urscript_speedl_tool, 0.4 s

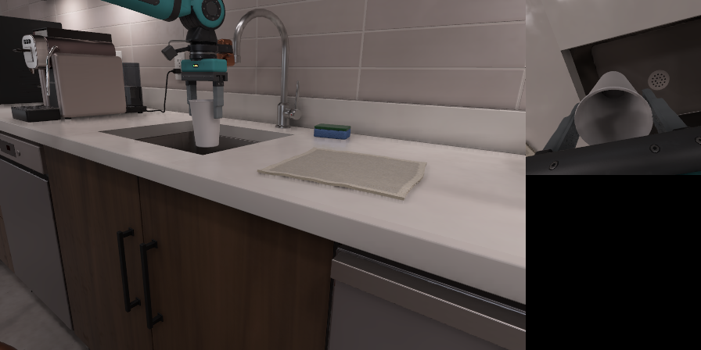R -138 89 833, 1 100 -1, -79 1 62, 77. Camera 1041, 1 28 96, 100 -2 0

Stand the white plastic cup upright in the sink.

speedl(in_tool([-0.044, 0.107, 0.190, 0.00, 0.00, 0.00]), a=5)
rq_move(82)
